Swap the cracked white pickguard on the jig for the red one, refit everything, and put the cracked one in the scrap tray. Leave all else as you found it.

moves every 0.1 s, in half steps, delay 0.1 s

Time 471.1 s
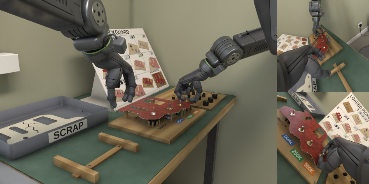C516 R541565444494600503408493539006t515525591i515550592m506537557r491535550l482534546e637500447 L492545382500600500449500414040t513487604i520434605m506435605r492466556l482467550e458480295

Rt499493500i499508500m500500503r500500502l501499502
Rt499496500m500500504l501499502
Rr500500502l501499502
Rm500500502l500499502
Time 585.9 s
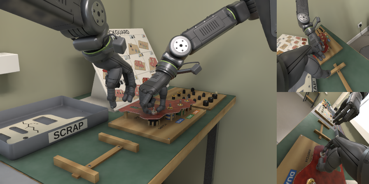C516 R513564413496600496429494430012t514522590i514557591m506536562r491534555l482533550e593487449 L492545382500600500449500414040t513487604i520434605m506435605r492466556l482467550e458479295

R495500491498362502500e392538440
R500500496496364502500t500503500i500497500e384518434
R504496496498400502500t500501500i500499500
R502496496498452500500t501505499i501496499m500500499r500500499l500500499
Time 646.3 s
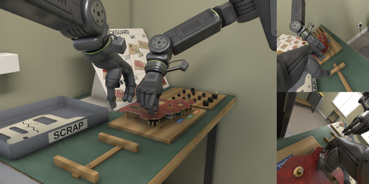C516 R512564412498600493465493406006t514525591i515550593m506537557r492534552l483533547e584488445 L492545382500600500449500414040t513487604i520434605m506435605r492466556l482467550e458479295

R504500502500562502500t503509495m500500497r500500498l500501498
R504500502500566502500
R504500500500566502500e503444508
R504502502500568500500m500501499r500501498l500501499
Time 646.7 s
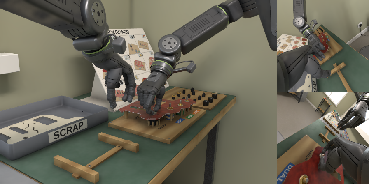C516 R512564412496600494443493418006t511525591i515551593m506537555r492534550l482533544e588483447 L492545382500600500449500414040t513487604i520434605m506435605r492466556l482467550e458479295

R504502504498566500500
R506502501498566500500
R508500497498566500500e430408459
R508500499500568500500e438426459
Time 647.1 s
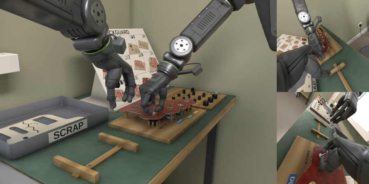C516 R512564412494600496417493445006t510525590i515550592m506537553r492534548l482534543e584471446 L492545382500600500449500414040t513487604i520434605m506435605r492466556l482467550e458479295

R506502503500564502500t507509495i502488493m500500499r500501499l500501499e457456469
R504502504500548500500
R504502504t507507497i501490495r500501500
Rt503502499i500496498m500500501r500500501l500499501
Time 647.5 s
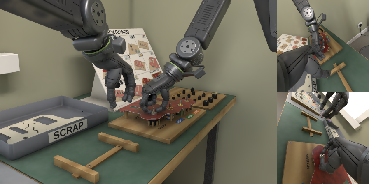C516 R512564412492600496404491475006t509525590i516550593m506537553r492535547l482535542e576462441 L492545382500600500448500414040t513487604i520434605m506435605r492466556l482467550e458479295

R504502504500506500500t501499500i499500500m500500501r500499501
Rt500498500i500501500r500499500
Rt499497500i500502500
Rt499497500i500503500
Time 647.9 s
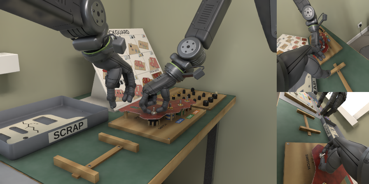C516 R512564412492600497402492480007t509525590i515551593m506537553r492535548l481534543e576462441 L492545382500600500449500414040t513487604i520434605m506435605r492466556l482467550e458479295

Rt500495500i499508500m500500501r500500501l501500501
Rt503496500i499509499m500499505l500500502
Rt504499500i499505499m500499506r500500504l500499503
Rt504500500m500499506l501498503
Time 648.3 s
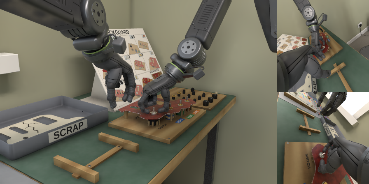C516 R512564413492600497402492480016t509519590i515559592m506537555r492534548l482534544e576462441 L492545382500600500449500414040t513487604i520434605m506435605r492466556l482467550e458479295

Rt503501500i500499500m499500504l501499504
Ri500499500r500500502
Rm500500502l500500502
Rm500500501r500500502
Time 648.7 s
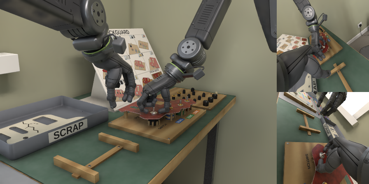C516 R512564413492600497402492480016t513520590i514559592m505536561r492534552l482533549e576462441 L492545382500600500449500414040t513487604i520434605m506435605r492466556l482467550e458479295

Rl500500501
Rr500500502
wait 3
R506498503502462500500t500501500i500498500
R508498503502424500500t501505498i501495498m500500499r500500499l500500499
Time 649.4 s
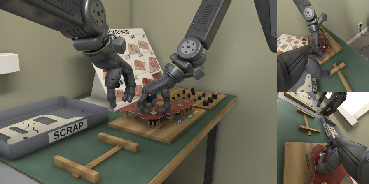C516 R512564413492600497402492480015t514520590i514559592m505536562r492534555l482533550e576462441 L492545382500600500449500414040t513487604i520434605m506435605r492466556l482467550e458479295

R506498501502390500500t500502499i500498499m500501500r500500501l501500500e589616551 Le500502502
R504498498504378500500t500500501i500500501l500500501
R504500504504372500500t500499501m500500501l500500501
R503502506504378500500t500499501i500498501
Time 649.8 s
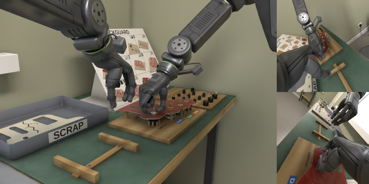C516 R512564411495600494427492432013t514521590i514557591m505537562r492534556l482533550e585474447 L492545382500600500449500414040t513487604i520434605m506435605r492466556l482467550e458479295

R504502504500410500500t500499500i500495500
R504500498498446500500i500494500
R506498499i501494500
Ri501494500
